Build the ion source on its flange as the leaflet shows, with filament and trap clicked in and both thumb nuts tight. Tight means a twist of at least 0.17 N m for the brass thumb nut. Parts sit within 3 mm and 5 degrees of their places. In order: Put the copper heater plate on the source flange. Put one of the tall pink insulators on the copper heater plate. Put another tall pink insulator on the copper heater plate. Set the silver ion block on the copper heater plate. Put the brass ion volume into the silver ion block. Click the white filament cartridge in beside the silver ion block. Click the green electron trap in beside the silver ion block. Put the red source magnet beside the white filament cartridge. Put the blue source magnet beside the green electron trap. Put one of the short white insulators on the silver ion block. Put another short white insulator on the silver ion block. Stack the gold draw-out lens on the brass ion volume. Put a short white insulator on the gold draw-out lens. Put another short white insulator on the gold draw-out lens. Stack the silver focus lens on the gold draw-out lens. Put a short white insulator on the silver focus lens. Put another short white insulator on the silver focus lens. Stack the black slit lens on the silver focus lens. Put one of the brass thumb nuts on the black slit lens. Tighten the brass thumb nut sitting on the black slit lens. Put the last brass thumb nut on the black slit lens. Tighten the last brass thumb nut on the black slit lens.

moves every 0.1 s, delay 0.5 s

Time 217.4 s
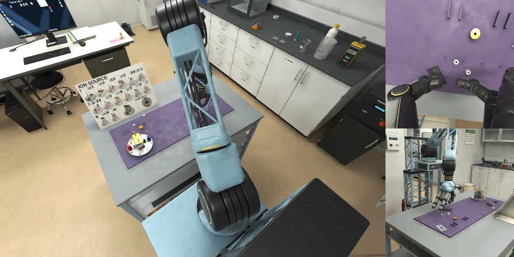C552 R518710457500600499576501565023t500475658i530623659m500522660r470622660e495554385

hold
R500501500
hold
hold
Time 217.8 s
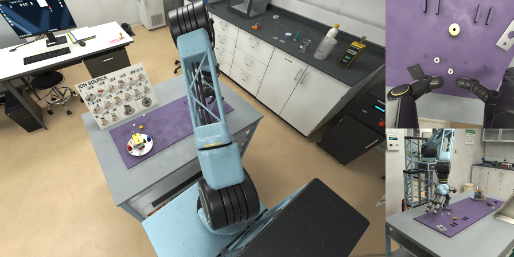C552 R527713463500600500576501566023t500475658i530623658m500522660r470622660e501559390

hold
hold
R499508499500499500500
R500517498
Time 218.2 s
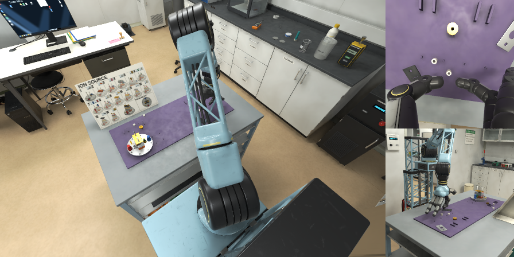C552 R527714463500600500576500566023t500475658i530623658m500522660r470622660e500560390

R500523498
R501521499
R501517499
R501512500
hold
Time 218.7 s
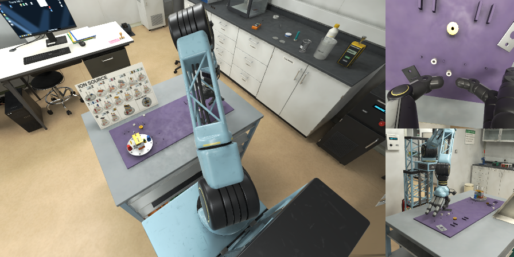C552 R527718463500600500575500566023t500475658i530623658m500522660r470622660e500562391

R500502500
hold
Rt500504500m500497500r500503497
Rt500505500m500495500
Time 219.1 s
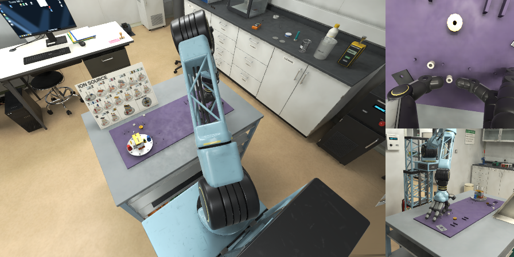C552 R527725463500600500575500566023t500475658i530623658m500522660r470622660e501566394

hold
Rt500504500m500495500
Rt500503500m500495500
Rt500503500m500495500
Rt500501500m500499500
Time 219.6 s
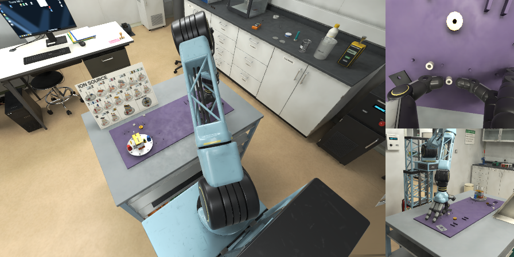C552 R527725463500600500575500566020t500477658i530623658m500521660r470621660e501566394

Rt500500499i500501499m500498499r500503497
Rt500502498i500498502m500495497r500500499
Rt500504497i500493506m500493496r500496504
Ri500491507r500493506
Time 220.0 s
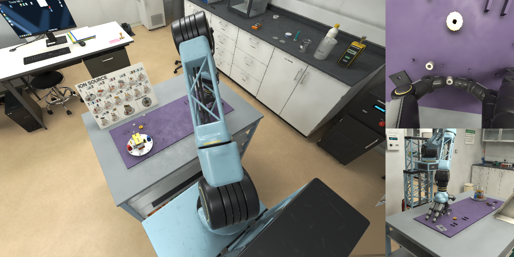C552 R527725463500600500575500566011t500481658i530623658m500515660r470621660e501566394

Rt500505498i500490507m500493497r500492506
Ri500491506r500492506
R498501498i500492506r500492506
Ri500492505r500492506
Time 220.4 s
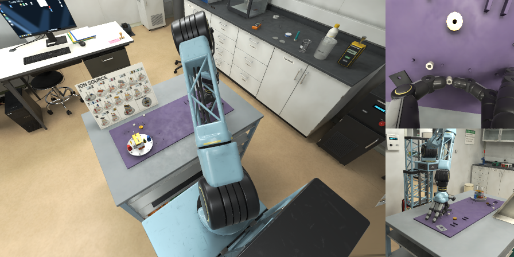C552 R527725463500600500575500566009t500481658i530621660m500514660r470619662e501566394

hold
R499502499i500492505
R499502499i500492505
R499498499
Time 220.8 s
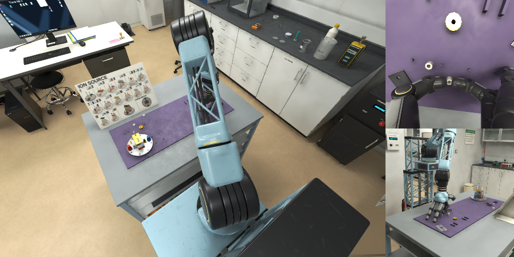C552 R527725463501600501575499566008t500482657i530615665m500514660r470615665e501566394

R499492498
R499482498i500492505
R498474497i500492505
R490473491499499500500i500492504
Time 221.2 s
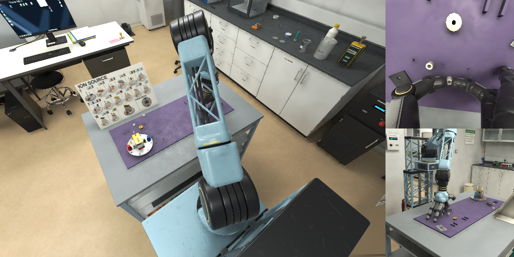C552 R527725463501600501575498566008t500482657i530612667m500514660r470613667e500566394

R479479482499497500500
R465484474500496500500
R458487468500495500500i500496502
R454489464499494500500
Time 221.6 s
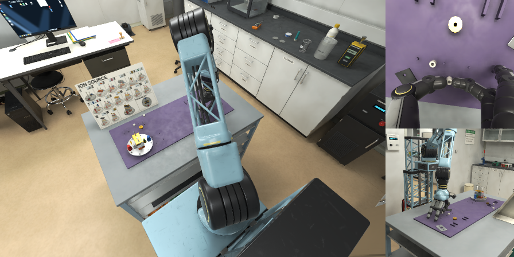C552 R526718462500600501575500566008t500482657i530603672m500514660r470608670e500561391

R454490464499494500500
R454490465499494500500
R454489464499494500500
R454490464499494500500
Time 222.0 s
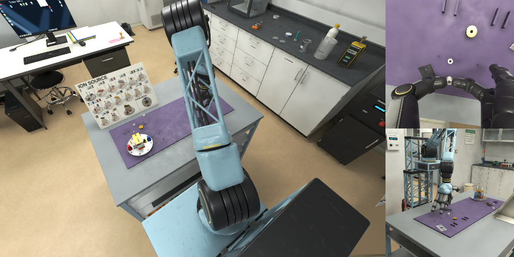C552 R514711453500600501572499570008t500482657i530597675m500514660r470608670e494552383

R454490465500495500500
R454490465500495500500
R453489465499494500500
R453489464499494500500
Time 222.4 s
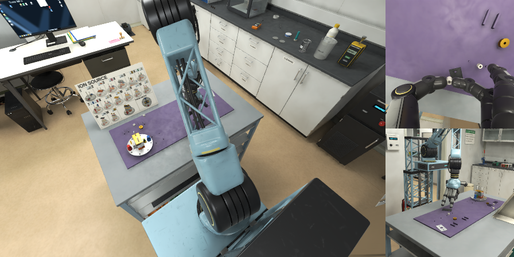C552 R496707439500600500565500576008t500482657i530594677m500514660r470608670e484544372

R454490464499494500500
R454490464500494500500e479489469
R455490464499494500500e479490469
R454490465499494501500e481491468
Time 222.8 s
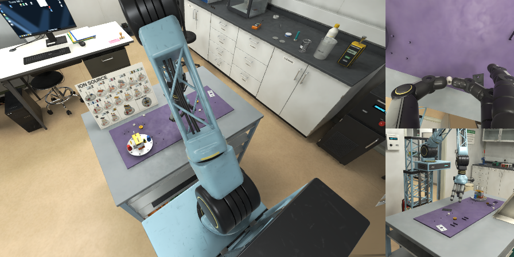C552 R477703425500600501560499580008t500482657i530594677m500514660r470608670e476537361

R455490465500495501500e483492469
R457490466500495500500e485493470
R459490468499495500500e487494472
R463492472499495500500e489496475
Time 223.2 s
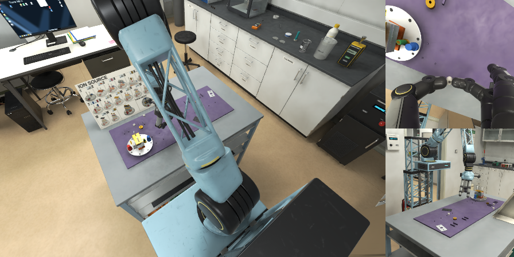C552 R458699410500600500553500585008t500482657i530594677m500514660r470608670e467533348

R467493475500496500500e490496479
R472494479500496500500e492497482
R477495482
R484499488499498501500
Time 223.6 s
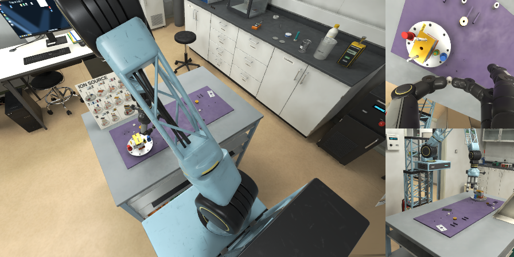C552 R439694395500600500546500589008t500482657i530594677m500514660r470608670e460529335

R489502492
hold
R498502499
R501500500500500500500
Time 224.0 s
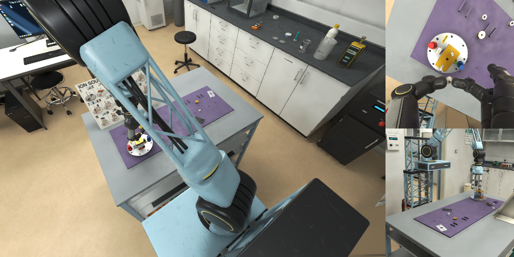C552 R429692388500600500542500591008t500482657i530594677m500514660r470608670e456528327

R501500500
hold
hold
hold
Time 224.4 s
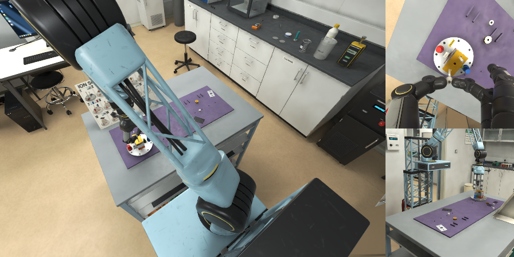C552 R426693386500600500541501591008t500482657i530594677m500514660r470608670e456529327

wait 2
R499502501
R498505501
R499506501
R501505500
R502504500
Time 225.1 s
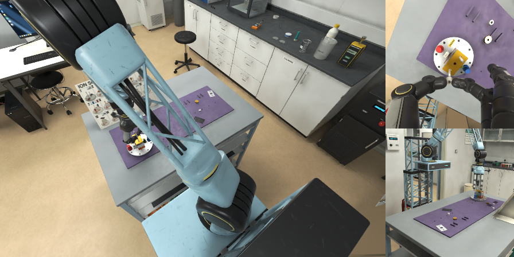C552 R426693386500600500541501591008t500482657i530594677m500514660r470608670e455529327

R501505500
R499510500
R499514500
R500517500
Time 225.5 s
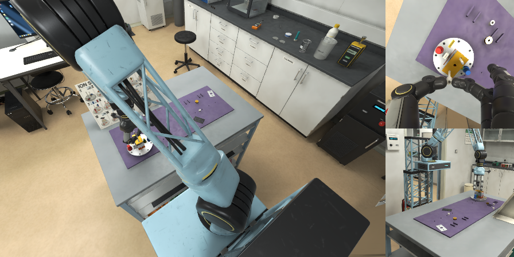C552 R426695386500600499541501591008t500482657i530594677m500514660r470608670e454530328

R501518500
R501514500
R500509500t500503499m500494497
Rt500501500m500498499
